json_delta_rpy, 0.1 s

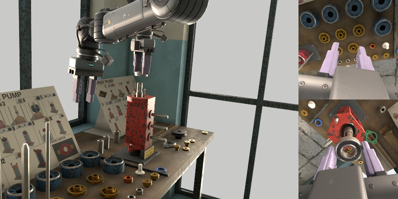R 262 -22 352, 0 0 -100, 98 -18 0, 51. L 199 275 277, 5 7 -100, -7 -99 -7, 36. Base. Camera -573 749 452, 70 -69 -18, -69 -72 7

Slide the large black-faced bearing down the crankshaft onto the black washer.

{"right": {"position": {"x": -0.2, "y": 0.0, "z": -1.6}, "grip": 0.44}}
